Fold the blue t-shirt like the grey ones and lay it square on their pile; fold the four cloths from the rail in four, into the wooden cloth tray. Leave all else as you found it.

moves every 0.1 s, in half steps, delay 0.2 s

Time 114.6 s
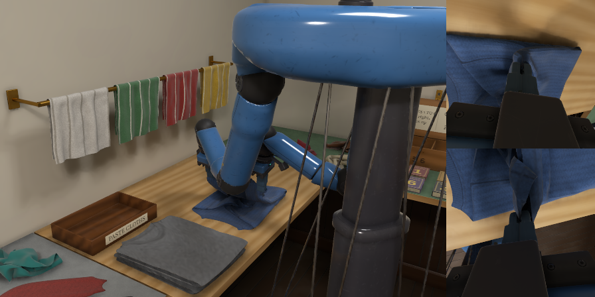C519 R543664605501598520553482583004e607633555 L496664637510593535551465579004e514626542

R505500509 L505498509 B497505500
R504500507 L505498506 B497503500
hold
R503498500
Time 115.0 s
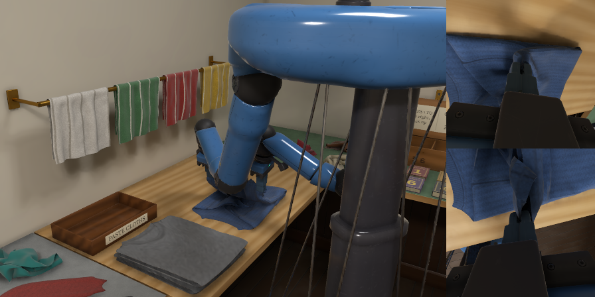C519 R543664605501598520553482583004e606633552 L496664636510593535551465579004e512625541

hold
L499500501
hold
hold
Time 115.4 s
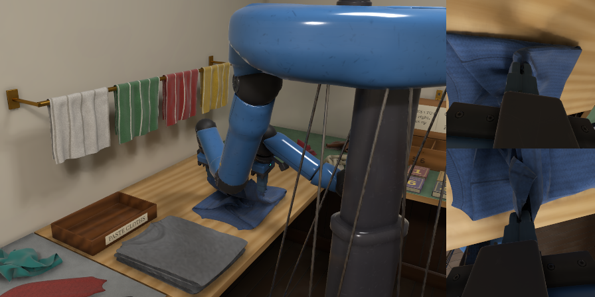C519 R543664605501598520553482583004e606633552 L497664636510593535551465579004e513625541

hold
hold
hold
R497504494 L496504493501500499500
R491508487500500497500 L491508484504500496500
